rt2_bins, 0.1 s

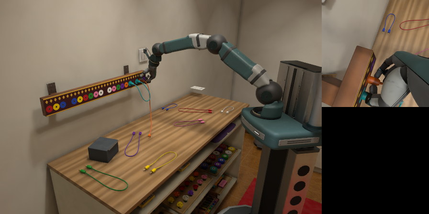R 620 -485 1103, 76 4 -65, -55 -48 -68, 10, tips 16 30 106, 18 64 109, 7 45 63. Base. Camera 710 968 1506, -13 -92 -37, -99 15 0

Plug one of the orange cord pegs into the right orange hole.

0 125 133 129 128 128 128 208 129 130 128 129 127 129 128 127 128 128 128 128
